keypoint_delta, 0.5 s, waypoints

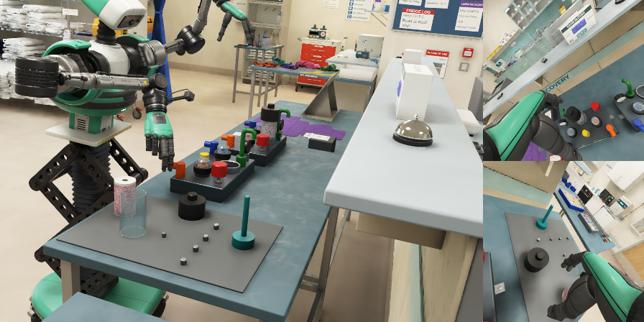R -184 437 1218, 0 100 0, 33 0 -94, 78, tips 15 0 125, 24 93 126, 7 93 125, -10 40 66, -21 39 59. L -15 129 1755, 0 100 0, -98 0 21, 96, tips 15 12 123, 21 -106 124, 4 -106 125, -13 -107 122, -28 -104 102. Base. Camera 575, 3 33 95, 100 -8 0

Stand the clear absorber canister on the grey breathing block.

R452503324485500491519498507t500500500i500500500m500500500r500500500l501500500 L500500500 B500500500
